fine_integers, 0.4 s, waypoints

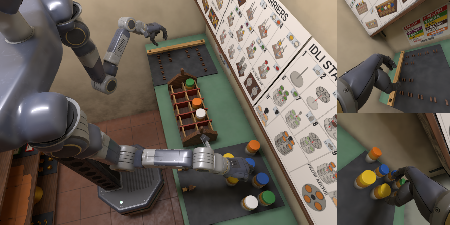R 564 -323 126, 13 -18 -97, 99 -3 14, 58, tips 15 10 124, 24 83 126, 6 83 125, -10 40 66, -21 39 59. L 425 457 191, 26 5 -96, -84 -47 -25, 45, tips 15 -17 124, 24 -77 125, 6 -77 125, -10 -41 66, -22 -39 59. Base. Camera 308 -485 944, 6 52 -85, 97 -22 -6
56381,-32347,12587,21110,20121,-427,5812,1513,1013,12448,2391,8308,12554,644,8342,12527,-971,4018,6622,-2147,3934,5933,42463,45675,19134,-25364,15079,-3028,4505,1471,-1696,12381,2364,-7673,12506,628,-7729,12512,-998,-4064,6642,-2170,-3948,5945,0,0,0

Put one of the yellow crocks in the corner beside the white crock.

56291,-32377,11018,21026,20218,-432,5759,1513,1113,12448,2389,8326,12555,640,8380,12530,-977,3987,6600,-2128,3937,5941,42480,45661,19137,-25363,15077,-3028,4530,1481,-1670,12382,2362,-7680,12503,625,-7737,12508,-1001,-4070,6652,-2151,-3947,5950,5,-2,-1
